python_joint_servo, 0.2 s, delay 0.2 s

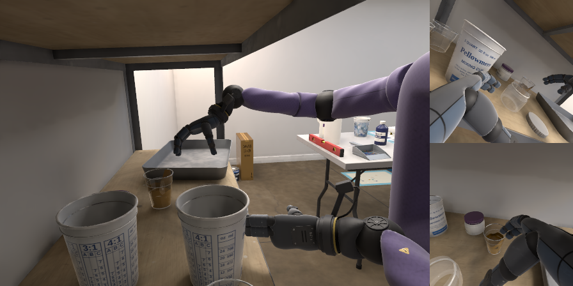R joints 34 73 -21 87 93 -54 23, 529 -475 144, 13 55 -83, 98 -22 1, 83, tips 17 -11 104, 26 92 107, 7 92 107. L joints 41 -10 -87 85 -35 -57 157, 386 -262 58, 27 -93 -24, -96 -27 0, 83, tips 17 20 100, 26 -100 102, 7 -100 102. Torso joints 412. Camera 509 213 339, -5 -97 -25, -100 6 -4
right.servo_j([0.599, 1.267, -0.371, 1.515, 1.631, -0.945, 0.393])
right.gripper.move(0.083)
right.move_thumb(0.017, -0.011, 0.104)
right.move_index(0.026, 0.092, 0.107)
right.move_middle(0.007, 0.092, 0.107)
left.servo_j([0.718, -0.179, -1.521, 1.485, -0.619, -0.997, 2.737])
left.gripper.move(0.083)
left.move_thumb(0.017, 0.020, 0.100)
left.move_index(0.026, -0.100, 0.102)
left.move_middle(0.007, -0.100, 0.102)
torso.move(0.412)

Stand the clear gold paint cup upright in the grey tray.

right.servo_j([0.683, 1.036, -0.318, 1.090, 1.795, -0.978, 0.165])
left.servo_j([0.718, -0.178, -1.521, 1.486, -0.620, -0.997, 2.736])
left.move_thumb(0.017, 0.019, 0.099)
left.move_index(0.026, -0.101, 0.102)
